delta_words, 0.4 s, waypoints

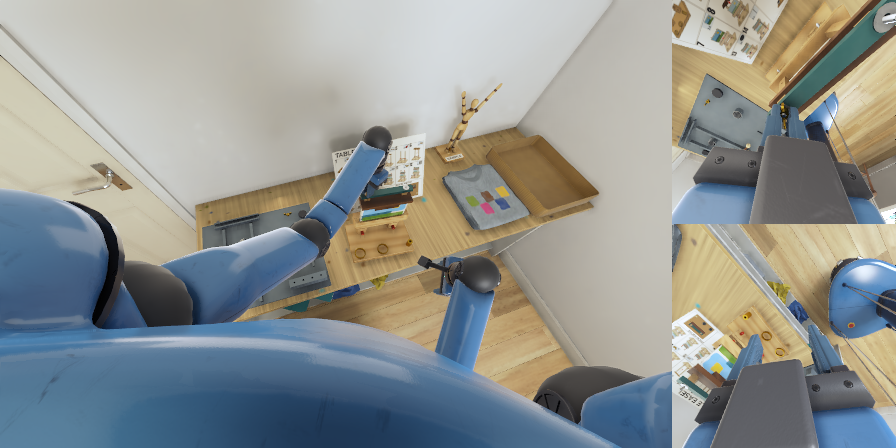R 309 704 205, 8 97 24, -22 25 -94, 66. L 110 681 504, 0 100 0, 69 0 -73, 12. Base. Camera 1734, 0 88 48, 100 0 0

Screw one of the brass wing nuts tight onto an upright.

R right 0 L right 0 cw 43 close 11 B500500500
